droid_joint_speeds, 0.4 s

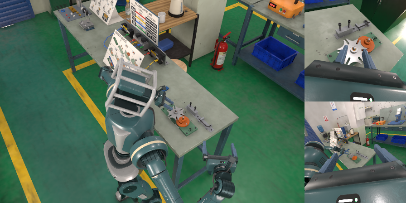R joints 16 61 48 110 -46 89 -21, 315 -353 495, 44 89 -13, 89 -45 -1, 110. L joints -26 71 -4 137 -147 31 28, 388 234 105, 70 -42 -58, -52 -85 0, 44. Torso joints 449. Base. Camera -197 -826 1467, 26 62 -74, 93 -37 1

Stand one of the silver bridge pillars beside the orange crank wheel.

[0.00, 0.00, 0.00, 0.00, 0.00, 0.00, 0.00, 0.00, -0.01, 0.00, 0.01, 0.00, 0.00, -0.01, 0.00, 0.60, 0.000, 0.002, 0.059, 0.257]
